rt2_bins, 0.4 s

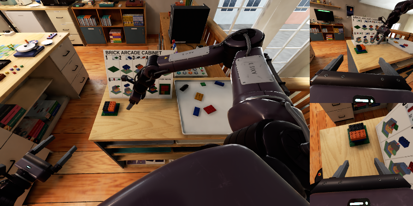R 563 -137 85, 30 39 -87, 80 -60 0, 78. L 461 200 130, 60 -78 -19, -79 -61 0, 110. Base. Head -31 51. Camera 121 -38 612, 54 -32 -78, -51 -86 0

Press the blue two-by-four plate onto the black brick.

0 89 65 126 127 130 115 73 128 128 128 128 128 128 0 128 128 128 128 128
